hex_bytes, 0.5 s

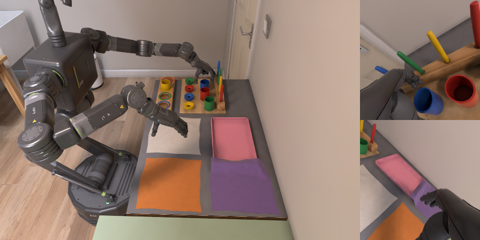R -68 679 688, 0 100 0, 99 0 12, 96, tips 15 -12 123, 21 106 124, 4 106 125, -13 107 122, -28 104 102. L 112 815 1244, -1 100 0, -98 -1 -20, 77, tips 15 -1 124, 24 -93 126, 6 -93 125, -10 -40 66, -22 -39 60. Base. Camera 891, -2 67 74, 100 4 0

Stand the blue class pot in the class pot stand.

8008008008008008000008008008008008008008008008008008008008008008007FE7EB84B800800800312800800800800800800800800800800800800800800800800800800
